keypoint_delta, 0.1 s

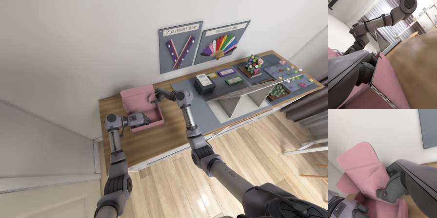R -80 584 396, -81 47 -34, -39 0 92, 22, tips 16 29 123, 22 66 124, 5 67 124, -11 40 63, -27 38 57. L -115 697 283, 48 85 21, -84 52 -18, 0, tips 15 -50 121, 21 -57 127, 5 -51 125, -11 -40 62, -27 -39 56. Base. Camera 1490, 0 87 49, 100 0 0

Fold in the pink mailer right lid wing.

R499500500495500514507500484t500506499i500498500m500498500r500501499l500500499 L502512498498502495498502496t501501501i499510497m500505499r500500500l500500500 B500500500
